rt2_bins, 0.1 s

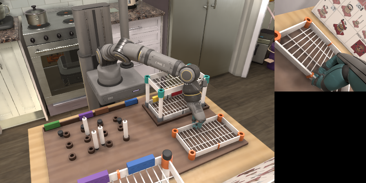R 634 165 34, -23 3 -97, 97 -10 -23, 0, tips 13 31 104, 19 42 105, 7 43 104. Base. Camera 1136 -308 663, -75 33 -57, 43 90 -3

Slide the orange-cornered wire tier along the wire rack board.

0 128 119 128 127 128 129 255 128 128 128 128 128 128 128 128 128 128 128 128
